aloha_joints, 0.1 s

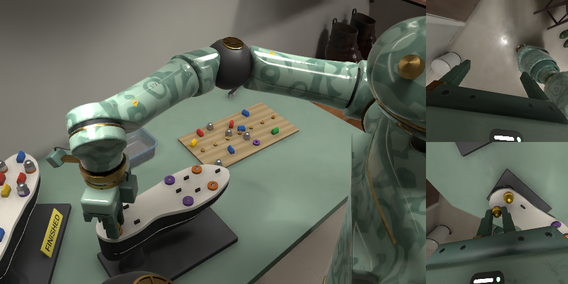R joints 109 0 -91 67 -118 112 23, 535 46 186, 0 1 -100, 15 -99 -1, 21. L joints 126 13 70 109 23 116 14, 202 580 300, 0 0 -100, 0 -100 0, 110. Torso joints 258. Base. Camera 273 466 787, 16 -74 -66, -97 -23 2
[2.202, 0.221, 1.216, 1.906, 0.409, 2.025, 0.243, 1.00, 1.907, -0.006, -1.593, 1.169, -2.059, 1.947, 0.395, 0.19, 0.258, 0.000, 0.000, 0.000]

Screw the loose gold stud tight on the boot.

[2.204, 0.220, 1.215, 1.906, 0.407, 2.025, 0.242, 1.00, 1.883, -0.010, -1.555, 1.161, -2.118, 1.992, 0.871, 0.00, 0.258, 0.000, 0.000, 0.000]
